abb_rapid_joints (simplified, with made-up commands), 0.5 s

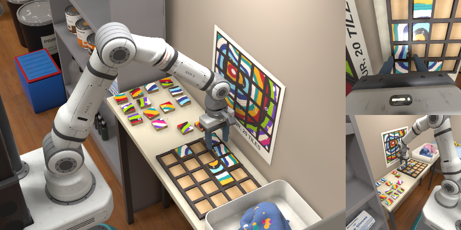R joints 13 23 109 -9 47 81, 544 -133 854, 1 -12 -99, -100 -4 0, 56. Torso joints 372. Camera -172 -1079 2057, 37 64 -68, 87 -50 0
MoveAbsJ [12.5,23.3,108.6,-8.8,46.7,81.2], v10, fine, tool0;
g_MoveTo 55.9;
Set_torso [372.0];

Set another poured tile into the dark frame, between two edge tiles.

MoveAbsJ [1.1,19.0,112.9,-5.9,46.6,65.2], v300, fine, tool0;
